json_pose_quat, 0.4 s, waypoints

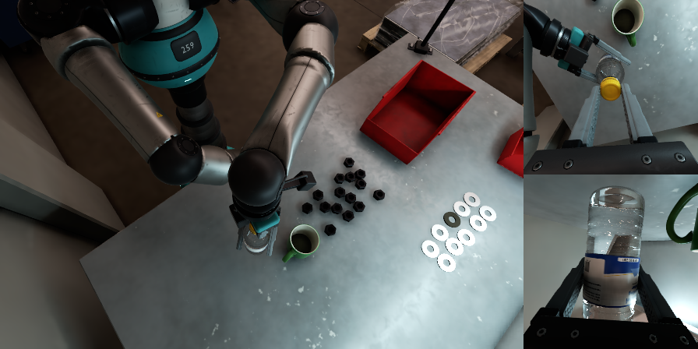R 463 -126 129, 60 -73 -34, 77 64 -1, 63. L 450 -109 268, 0 0 -100, 98 -21 0, 30. Camera 553 -192 786, -32 28 -90, 64 77 2
{"right": {"position": [0.463, -0.126, 0.129], "rotation": [0.520, 0.345, 0.741, -0.248], "gripper": 0.063}, "left": {"position": [0.450, -0.109, 0.268], "rotation": [0.000, 0.779, 0.627, -0.002], "gripper": 0.030}}

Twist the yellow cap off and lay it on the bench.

{"right": {"position": [0.463, -0.126, 0.130], "rotation": [0.524, 0.346, 0.738, -0.247], "gripper": 0.053}, "left": {"position": [0.449, -0.108, 0.272], "rotation": [-0.001, 0.681, 0.732, 0.001], "gripper": 0.000}}
